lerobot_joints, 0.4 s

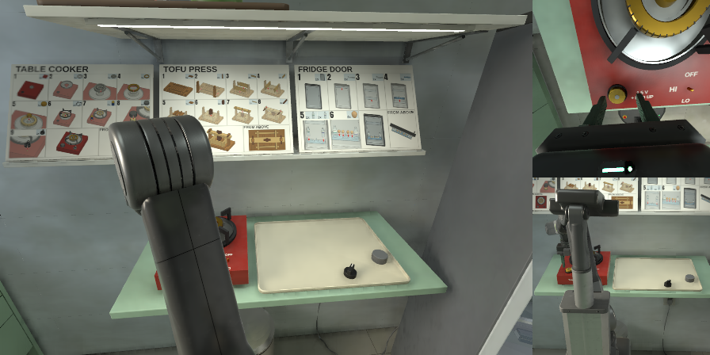R joints -31 32 80 0 68 30, 524 201 112, 1 0 -100, 2 -100 0, 53. Torso joints 402. Base. Head -5 24. Camera -77 -6 618, 91 -8 -41, -9 -100 0
{"j1.pos": -30.8, "j2.pos": 31.6, "j3.pos": 80.0, "j4.pos": -0.3, "j5.pos": 68.1, "j6.pos": 29.9, "grip.pos": 48, "t1.pos": 402.2, "forward.pos": 0.0, "left.pos": 0.0, "turn_left.pos": 0.0, "pan.pos": -4.9, "tilt.pos": 24.0}

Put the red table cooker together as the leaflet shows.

{"j1.pos": -21.6, "j2.pos": 27.3, "j3.pos": 82.0, "j4.pos": -0.2, "j5.pos": 70.4, "j6.pos": 14.1, "grip.pos": 55, "t1.pos": 402.2, "forward.pos": 0.0, "left.pos": 0.0, "turn_left.pos": 0.0, "pan.pos": -5.0, "tilt.pos": 24.0}
